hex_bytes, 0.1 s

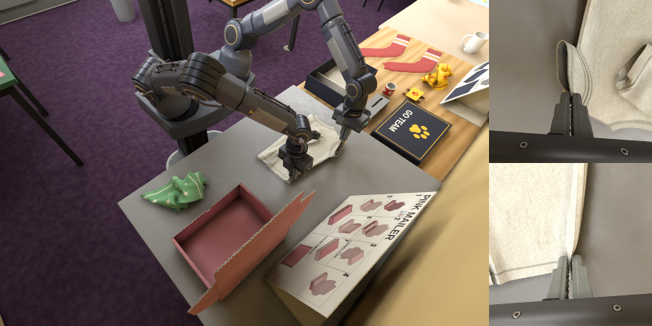R 189 795 475, 9 99 -9, 68 -13 -72, 5. L 384 746 612, 8 99 -8, -68 12 73, 2. Base. Camera 832, 1 83 55, 100 -2 0

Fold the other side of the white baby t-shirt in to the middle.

8007E47EC7BD800800F0A80786E7BE824800802FFF800800800
